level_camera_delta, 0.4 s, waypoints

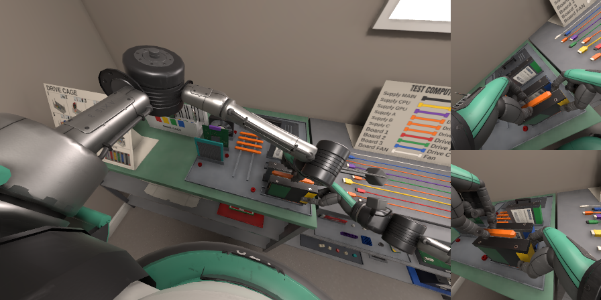R 268 494 215, -74 64 21, 29 3 96, 20, tips 15 27 124, 24 62 125, 7 63 124, -10 43 56, -22 42 51. L 210 414 237, -2 100 -3, -29 -4 -96, 0, tips 15 -36 124, 16 -58 126, 7 -45 63, -10 -42 56, -22 -42 51. Base. Head 17 49. Camera 561, -1 77 64, 100 1 0

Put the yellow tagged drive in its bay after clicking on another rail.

R500500499500500500485t503527491i498487496m499488494r500500500l500500500 L504503499500500500501t502488497i502512496m500500500r499500501l501501501 B500500500 E500499
